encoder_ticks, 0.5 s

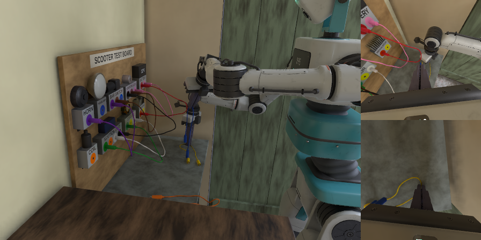R joints 31 27 -17 72 30 -93 24, 530 -363 753, 8 -3 -100, -32 -95 0, 2. L joints 86 -2 -88 79 69 -54 26, 507 -225 1000, 32 -55 -77, -87 -49 0, 2. Torso joints 393. Base. Camera 372 908 1320, 15 -93 -33, -98 -17 3
2402,2358,1855,2869,2389,991,2326,2,3023,2025,1045,2947,2837,1429,2339,2,393,0,0,2048

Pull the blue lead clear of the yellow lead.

2402,2358,1854,2867,2388,992,2326,0,3023,2025,1045,2946,2837,1429,2338,0,392,0,0,2048
